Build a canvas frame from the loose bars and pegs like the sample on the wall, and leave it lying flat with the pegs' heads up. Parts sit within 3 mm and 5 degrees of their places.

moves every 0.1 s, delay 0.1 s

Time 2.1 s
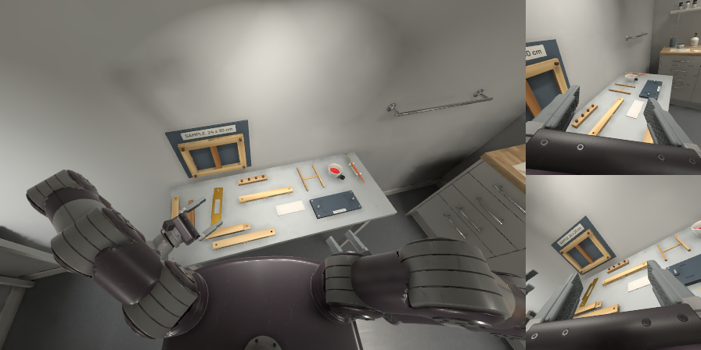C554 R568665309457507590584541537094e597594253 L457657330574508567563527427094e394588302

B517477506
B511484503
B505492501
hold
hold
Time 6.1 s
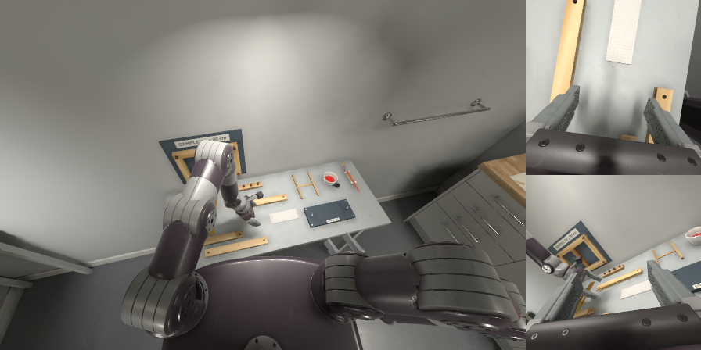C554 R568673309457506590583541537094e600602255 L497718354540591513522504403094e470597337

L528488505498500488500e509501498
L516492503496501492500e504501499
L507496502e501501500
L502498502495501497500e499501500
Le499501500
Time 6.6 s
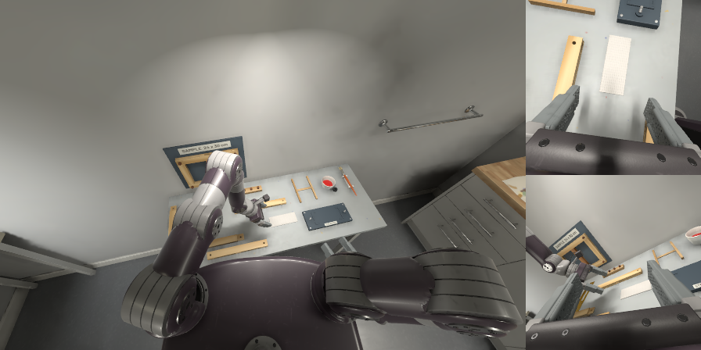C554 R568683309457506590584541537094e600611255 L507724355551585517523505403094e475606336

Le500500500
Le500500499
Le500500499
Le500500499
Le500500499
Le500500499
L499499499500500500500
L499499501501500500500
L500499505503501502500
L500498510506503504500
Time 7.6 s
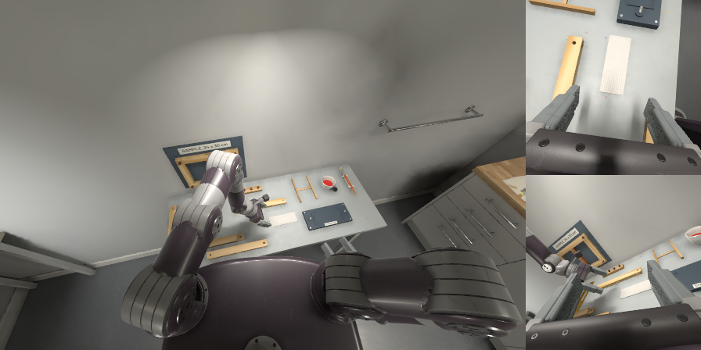C554 R568682309457507590584541537094e600611255 L507723355551584517523506403094e475605336

L500497515509504507500
L501496519512505509500
L502495521514507512500
L503492522514509514500
L503490519514510515500e516492487
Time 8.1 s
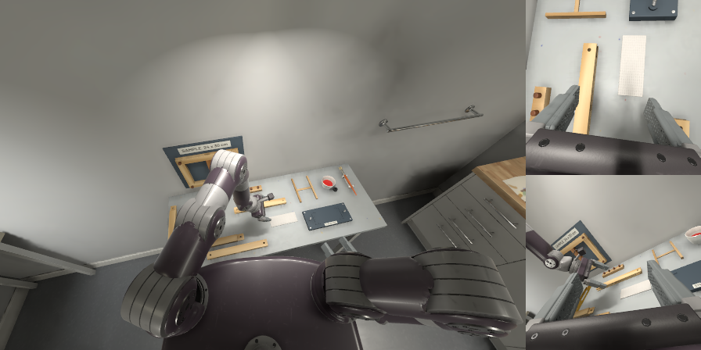C554 R568682309457507590584541537094e600611255 L508722363541587528513525404094e479603335

L505489514512511516500e516492483
L503491507509510517500e515493480
L487495503502502516500e505496482
Re503501500 L467506494493492513500e491503486
L461512485487487508500e491501506
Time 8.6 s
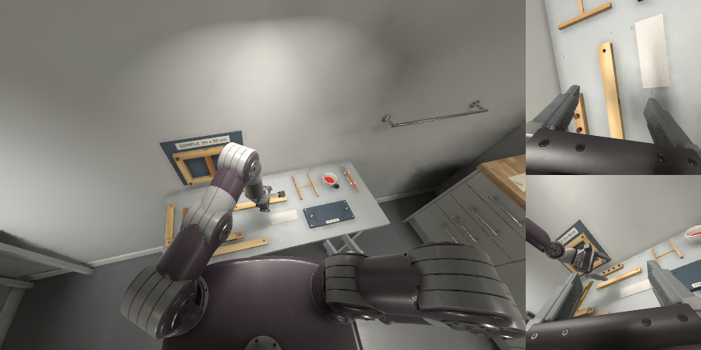C554 R568673309457507590584541537094e599601255 L508709370521590538489540409094e486591329

L469512477484487503500e479511483
L482509474483488497500e497500505
L494508472483490491500e473518468
L506499477486491485500e488498507
L513497475485493481500e467523450
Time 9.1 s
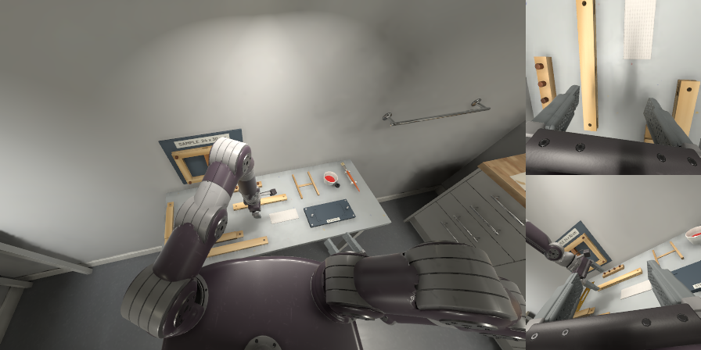C554 R568671309457507590584541537094e600600254 L497712361513597520507519402094e481589331

L519487486489495480500e490495504
L519490493491496482500e466532433
L520484502493497482500e493497504
L516488503493499485500
L512485507494500488500
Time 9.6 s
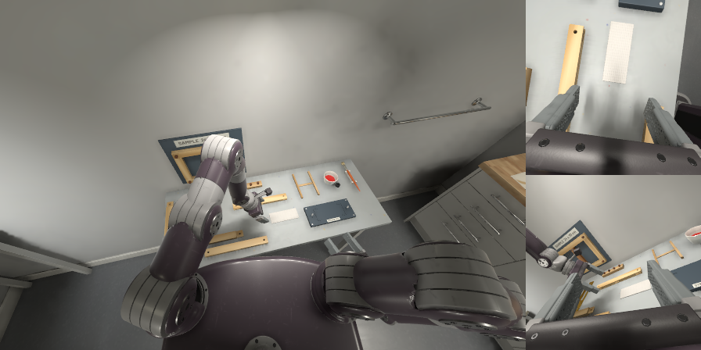C554 R568671309457507590584541537094e600599255 L505708354542589516521508403094e477588333

L507492505494500492500
Re496500501
L501498502
hold
hold
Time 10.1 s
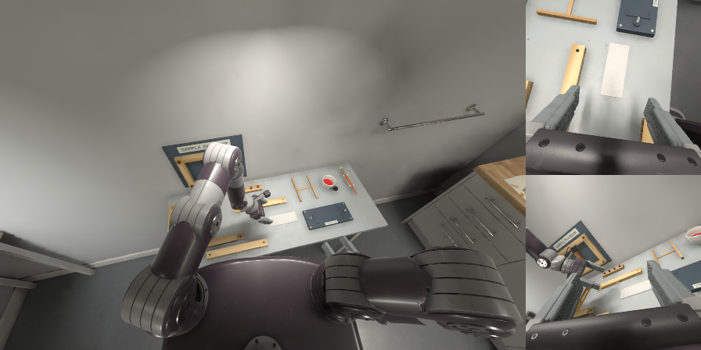C554 R568680309457506590583541537094e600609255 L508714355551584518523506403094e475597335

L501498502
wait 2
L500498502493501499500
L500497501493500500500
L499497500492497502500
L497497499491493505500e510491497
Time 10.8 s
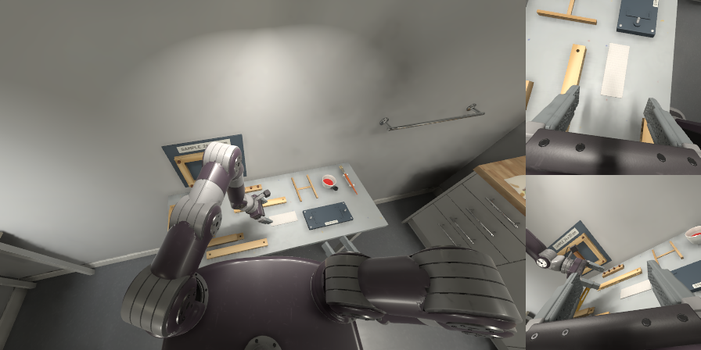C554 R568680309457507590584541537094e600608255 L508714355551584518523506403094e475596335

L495498498491490507496e512491495
L494501496490488508500e514492493
L494499497489486509500e516491492
L493500496489485509500e517492491
L493500496488485508497e482516431
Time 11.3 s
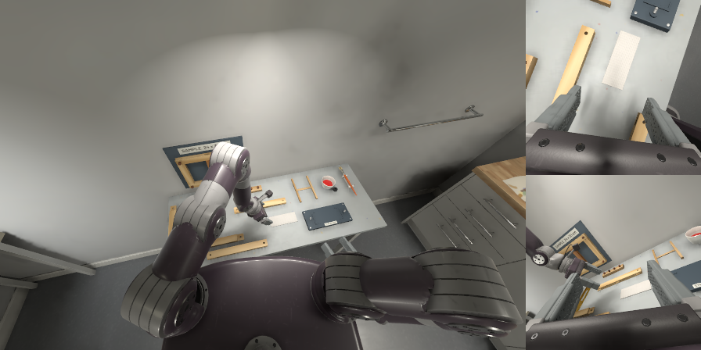C554 R568682309457507590584541537094e600611255 L506716354536591521542504409090e482594333

L494499495487485507500e485511447
L494499494486485506500e488507459
L495497494485485505500e491503476
L496497495485485503496e495500493
L497497496485486501500e498499507
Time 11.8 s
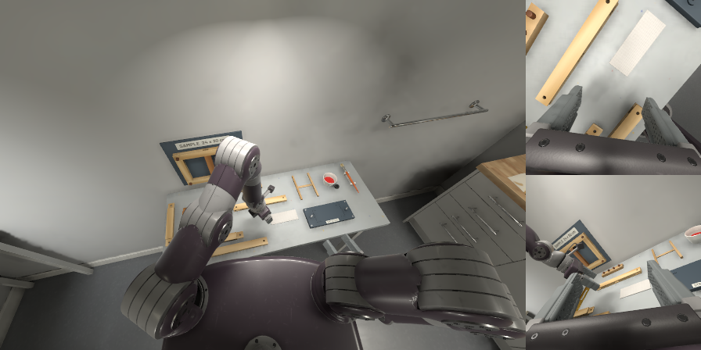C554 R568673309457507590584541537094e599602255 L503708350513597518566505425087e488583326

L498498497487488500500e498499513
L500501498489491498500
L503504504493492497500
L507503514498497498497
L513500527503504497500
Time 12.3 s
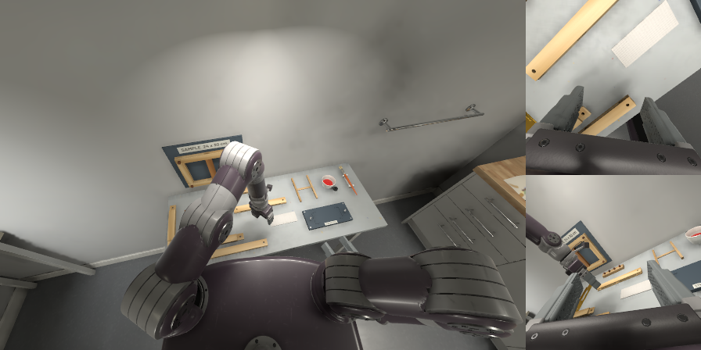C554 R568680309457506590584541537094e599609255 L503715350508600502580495440083e488591329

L520501535506510495500
L522501538507514493500
L519501533507516492496
L513500523506517492500
L505500509505517494500
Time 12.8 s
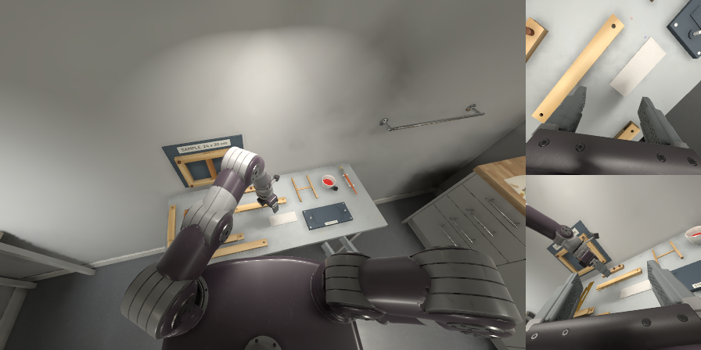C554 R568680309457507590584541537094e599609255 L512715366518598508567494426076e487598331

L499499497504518495500
L495498489503519496497
L494498486502520496500
L493499485501519496500
L493500486501517495500
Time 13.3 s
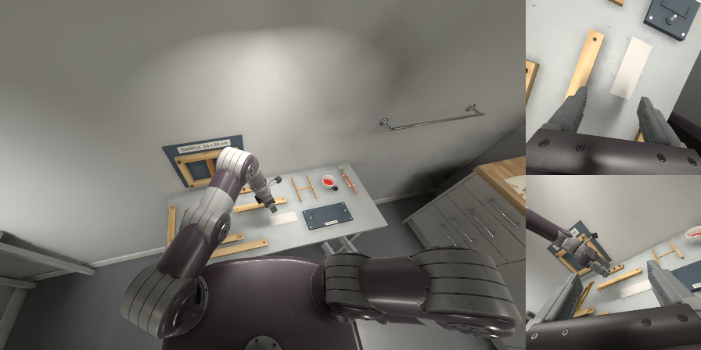C554 R568680309457507590584541537094e600609255 L513715365529596506539494408073e483598332

L494499486501515494496
L494499485502510491500
L495498486502505488500
L496498488502500487500
L497498490502497488497
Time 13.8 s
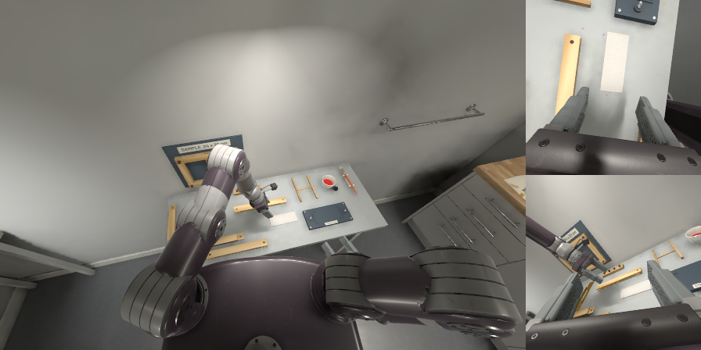C554 R568680309457507590584541537094e600609255 L510715358542591502518494402069e477597334

L497498494502497490500
L498499496502498494500
hold
L499499498500500499500
L499499499
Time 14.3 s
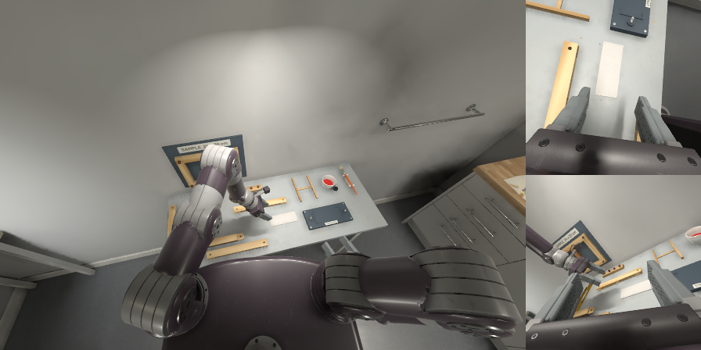C554 R568680309457507590584541537094e600609255 L509715356555584507521494402066e473599336

hold
R498501499 L499504499
R499507499e500508500 L499510499e501510500
R499516499e500516500 L499517499e501517500
R499522499e500523500 L499522500e501522500
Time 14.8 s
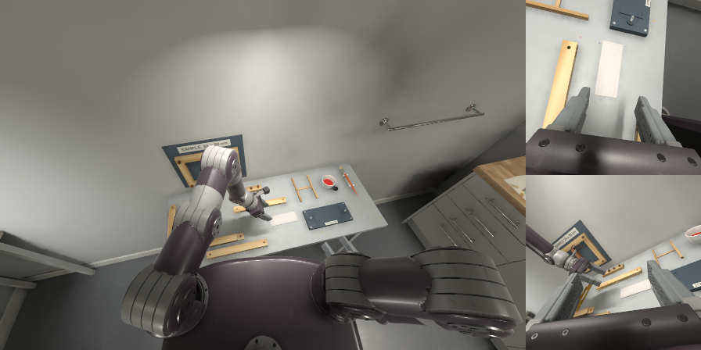C554 R568681309457507590584541537094e600609255 L509716356555583506520494402066e473600336

R499525499e500526500 L499524500e501525500
R499524499e500525500 L499524499e500524500
R499519499e500520500 L499519499e501519499
R499510499e500511500 L499511500e500512499
L499503499
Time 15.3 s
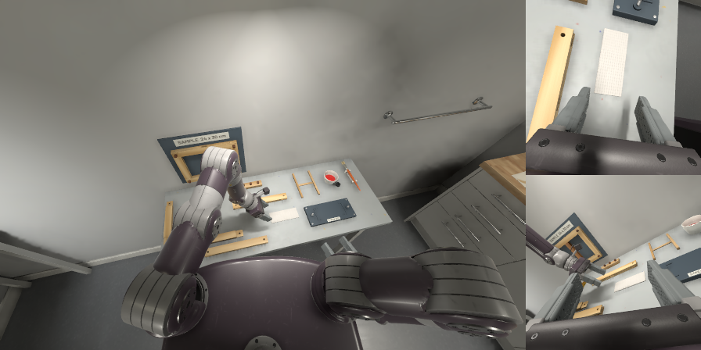C554 R568681309457507590584541537094e600610254 L509716356555583506520494402066e473601336

L499499499
hold
R499500499
hold
hold
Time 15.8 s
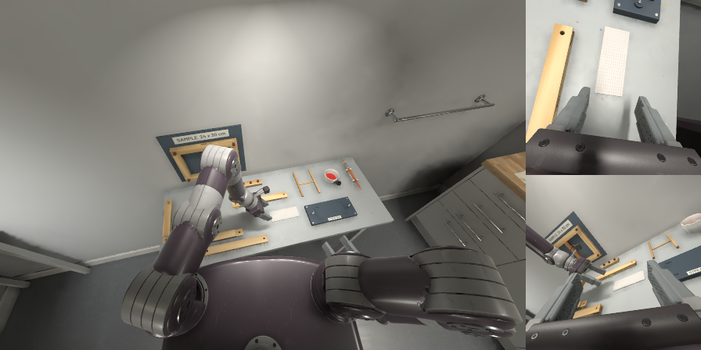C554 R568680309457507590584541537094e600609255 L509715356555583506521494402066e473599336

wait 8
Le496506481
Le495507476
Le493510470
Le492512464
L499500499e490515457
Le489516455
Le489516455
Le489515454
Le489515454
Le489515454
hold
hold
L500505499501499501460
L500512499502499501460
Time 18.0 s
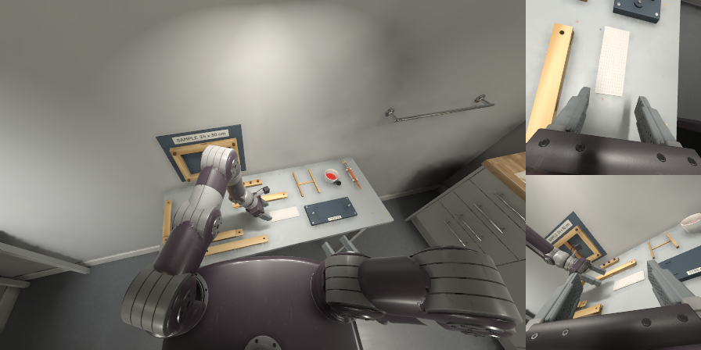C554 R568680309457507590584541537094e600609255 L509715356555583506520494402066e473600336

L501519500503499501477
L501524501504498501500
L501524500504498501500
L502519500
L503513501
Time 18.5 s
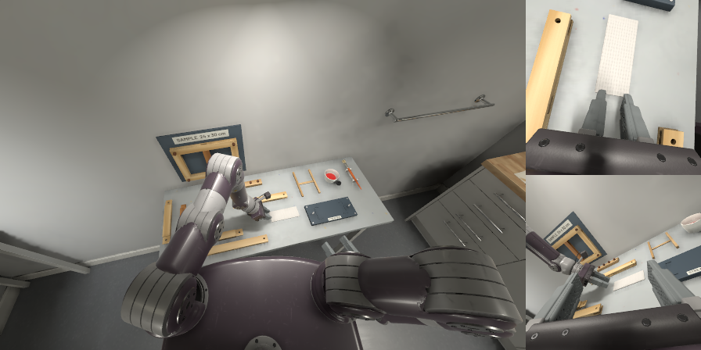C554 R568680309457507590584541537094e600609255 L510725356553584511523499403023e475609336

L505509500
L508505501501500500500
L511501502
L512499503
L514499504
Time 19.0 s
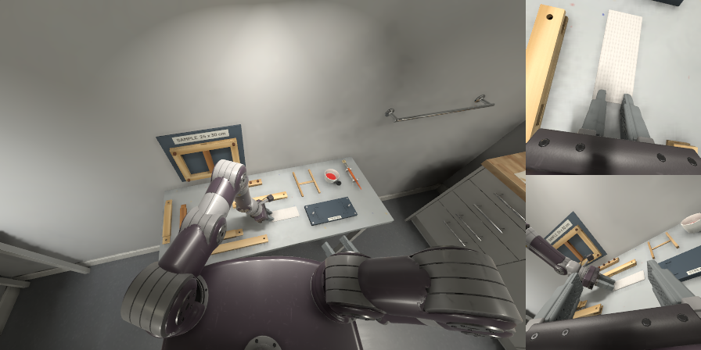C554 R568680309457507590584541537094e600609255 L514730357553584513523500403023e478614335

L513500503
L513500503
L510500502
L507500501500499500500
L503500500
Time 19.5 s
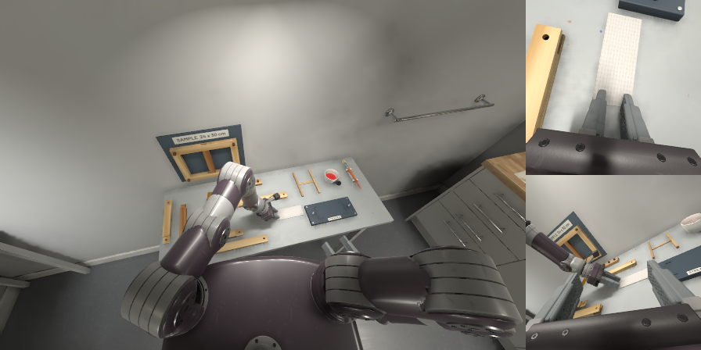C554 R568680309457507590584541537094e600609255 L521730359553584513523500403023e482615333

hold
hold
L499495500
L499488500
L499477501
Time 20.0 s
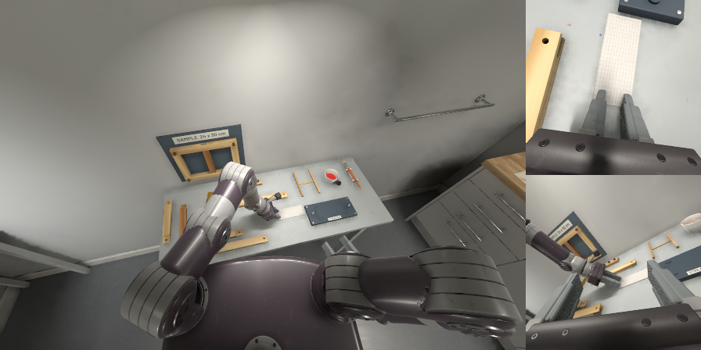C554 R568680309457507590584541537094e600609255 L522729359553584513524500403023e483614333

L498468502500500500506
L495466510
L491470520500501500509
L486480533
L483490543500500500508
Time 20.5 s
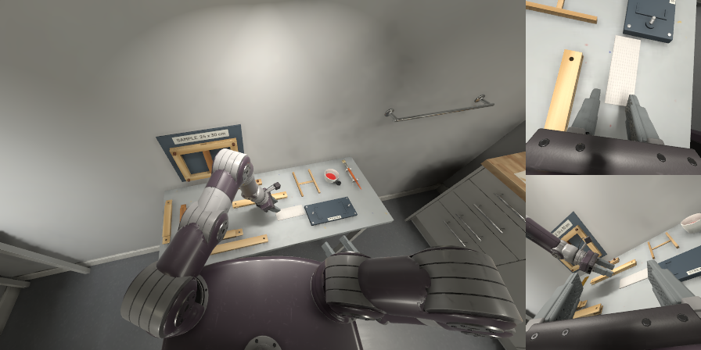C554 R568680309457506590584541537094e600609255 L520714365553584513523500403038e481601334

L483498543
L484503537
L489505525
L493505513
L497503505
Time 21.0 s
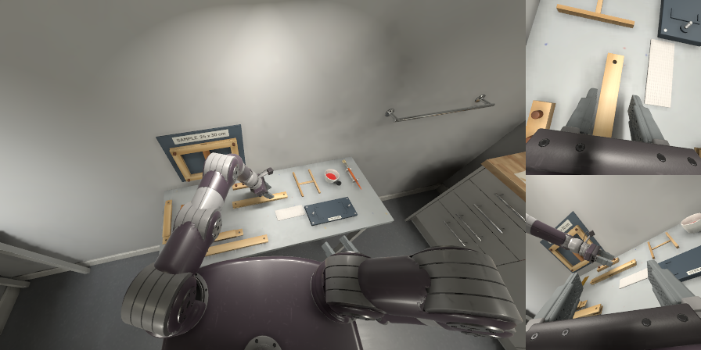C554 R568680308457507590584541537094e600609254 L513715383553584512523500403046e473608337

hold
hold
hold
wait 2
L499498498
hold
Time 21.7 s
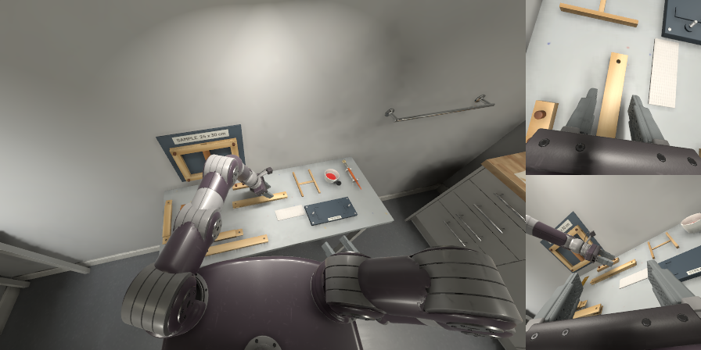C554 R568680309457507590584541537094e600609254 L512715384552584513523500403046e472610337

hold
hold
L500508499
L500518498500501499500
L500526497
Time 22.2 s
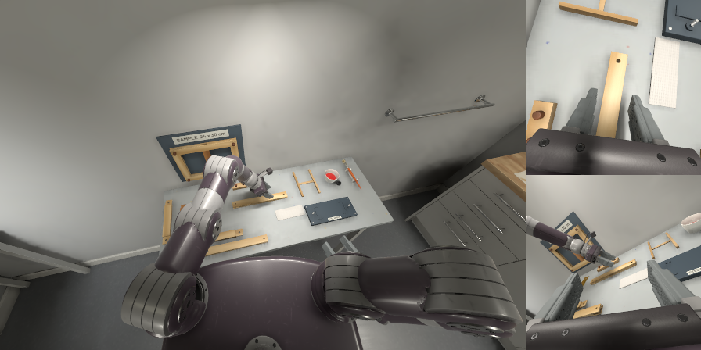C554 R568680309457507590584541537094e600609255 L512717384553584512523500403046e472611337

L500528499
L500523499
L499514499
L499505499501500500500
hold
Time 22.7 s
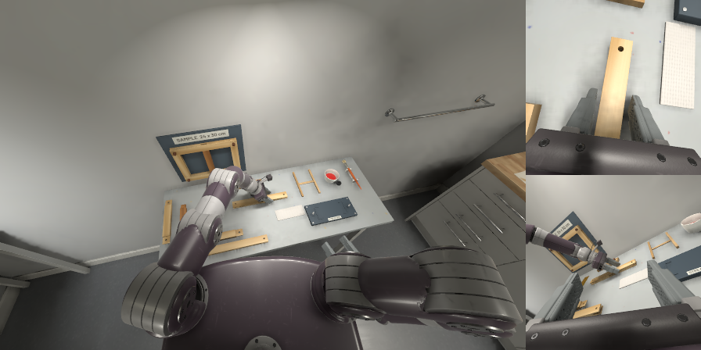C554 R568680309457507590584541537094e600609254 L513729383553584512522500403046e471624335

hold
L499499500500500500460
L499499500500500500460
L499499499500500500460
L499499499500500500490
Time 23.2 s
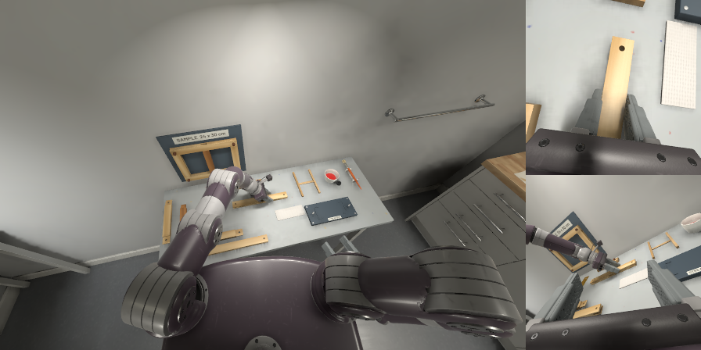C554 R568680309457507590584541537094e600609254 L513729383553584512522500402033e471625335

L499499499500500500490
L499499499500500500490
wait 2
L500494499
L499487499
L499476498
L499467498500500501500
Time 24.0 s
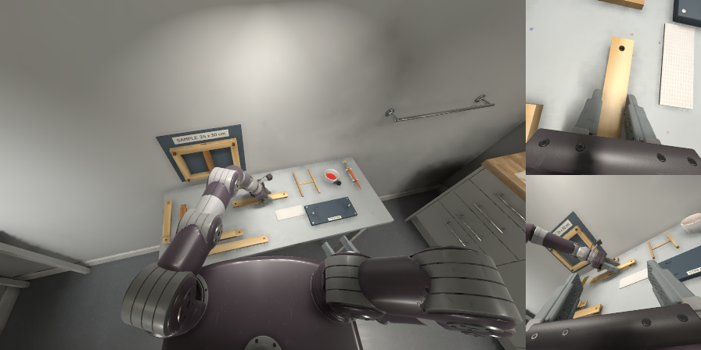C554 R568680309457507590584541537094e600609254 L513726383553584512522500402033e472622336

L499464496499499505500
L498465493498498509500
L498472490496498513500
L498478488495497516500
L497483487495495516500
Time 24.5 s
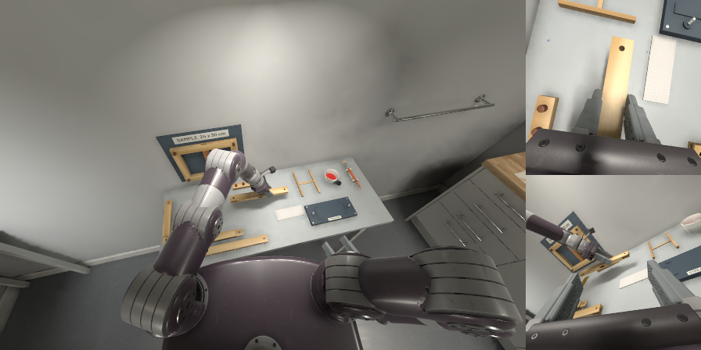C554 R568680309457507590584541537094e600609254 L512711381543590511525500403033e476602336

L497486488496493515500
L498490489497490511500
L499493490497486508500
L500496490498483504500
L500498491500481501500
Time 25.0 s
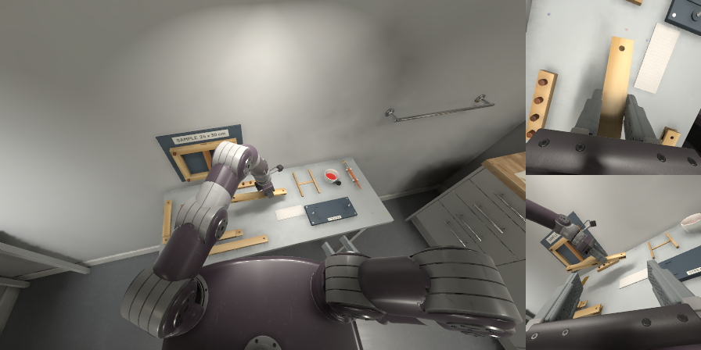C554 R568680309457507590584541537094e600609255 L511705376520597509540500408033e483593332

L500500491500481500500
L500500491500481499500
L500501493502481498500
L500502494503481497500
L500503495504482497500
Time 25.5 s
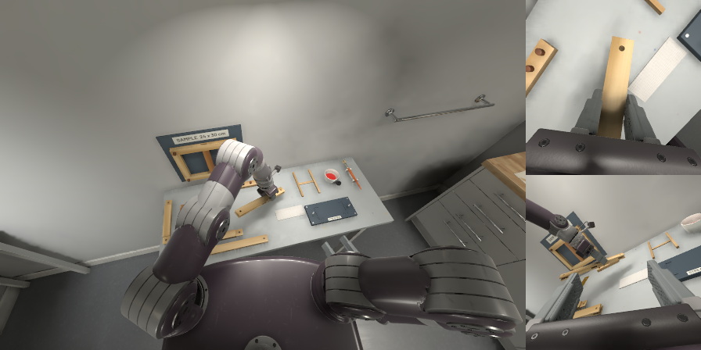C554 R568680309457507590584541537094e600609254 L512705372517597516569500427033e486589330

L500503497505483496500
L499503498505486497500
L498503498504489498500
L498502497503491498500
L497502497504490498500
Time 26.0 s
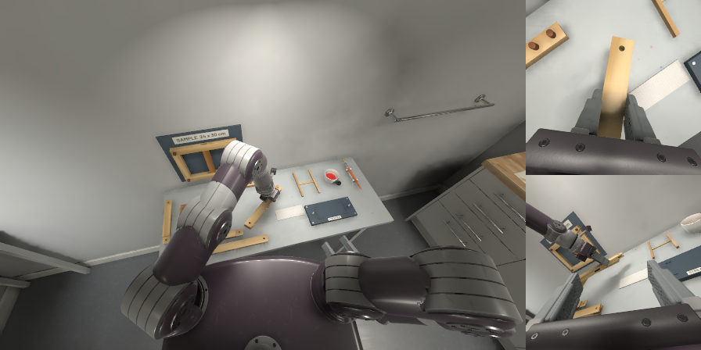C554 R568680309457507590584541537094e600609255 L513707371515595527586501450033e489589328

L497503496505487497500
L498504496506484497500
L498505496507482497500
L497505497507482498500
L498504497507482499500
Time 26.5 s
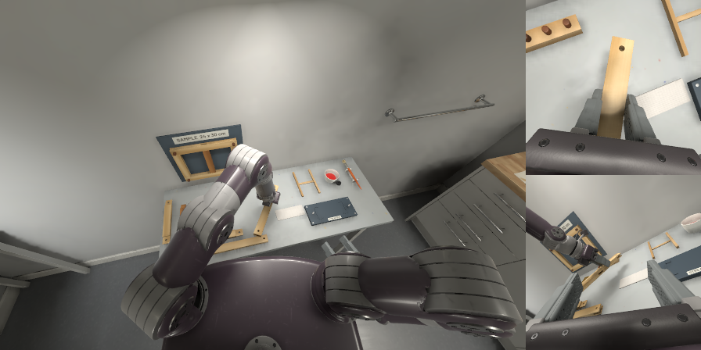C554 R568680309457507590584541537094e600609255 L512709370511591539596500473033e493591326

L497504497507482500500
L497506496507482500500
L498509497506484500500
L498517497505487500500
L498524498504491501500
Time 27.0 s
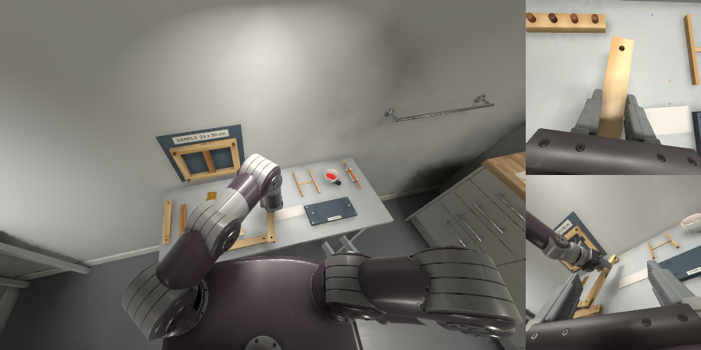C554 R568680309457507590584541537094e599609255 L511713369497586551600500505033e500597322

L498528498
L499528499
L499523499500500499500
L499516499
L500509499
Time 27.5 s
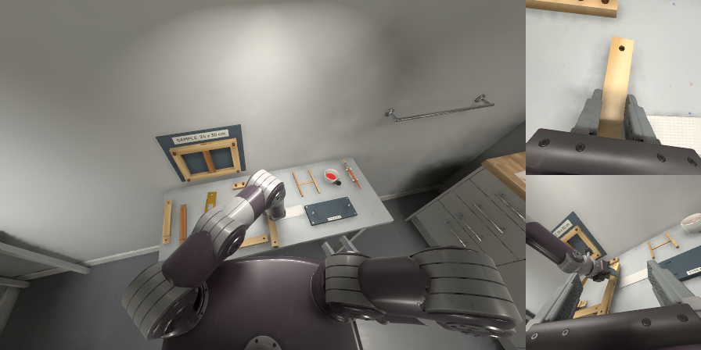C554 R568680309457507590584541537094e599609254 L511727369492584554599501514033e503612321

L500505499
L499502500
hold
hold
hold
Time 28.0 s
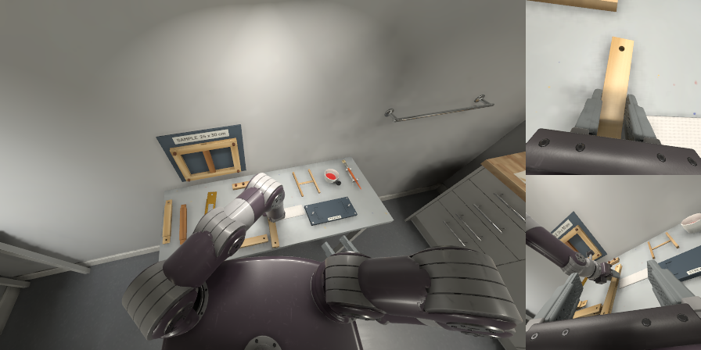C554 R568680309457506590584541537094e600609255 L511729369493584554599500514033e503614322

L498501499
L498500499500500500515
hold
L499500500
hold
hold
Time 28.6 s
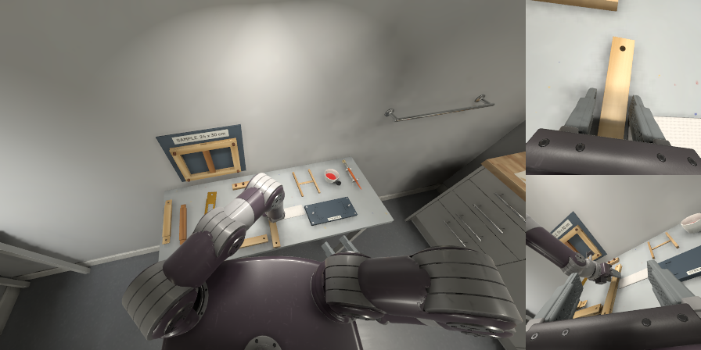C554 R568680309457507590584541537094e599609255 L511729369493584554599500514048e503614321

hold
L499494499
L498487499
L497476500
L494468500499500500500
L485468501496499500500
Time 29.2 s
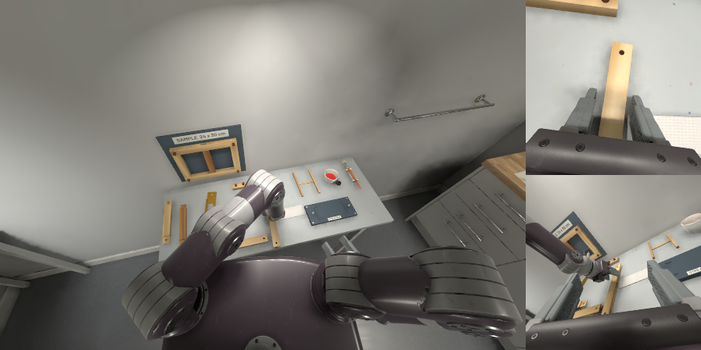C554 R568680309457507590584541537094e599609255 L511724369493584554599500514048e503609322

L474473502492499499500
L460483505488498498500
L450493506485498498500
L449499505485498498500
L452501503487498498500
